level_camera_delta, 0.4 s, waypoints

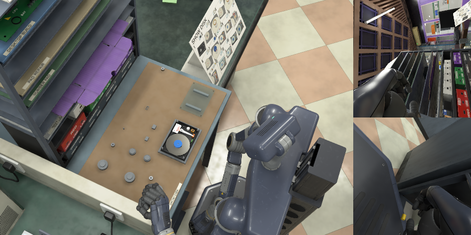R 160 2083 509, -28 94 20, -58 0 -81, 10, tips 18 29 107, 17 65 108, 6 43 74, -10 40 66, -21 39 60. L -79 1197 390, -78 24 58, -35 60 -72, 10, tips 17 -29 106, 18 -65 107, 6 -43 74, -10 -40 66, -21 -39 60. Base. Camera 2359, 2 88 48, 100 -3 0

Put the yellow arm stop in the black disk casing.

R498519504482497475501t499500500i500499501m500500500r500500500l500500499 L500500500t500500500i500500500m500500500r500500500l501500499 B500500500
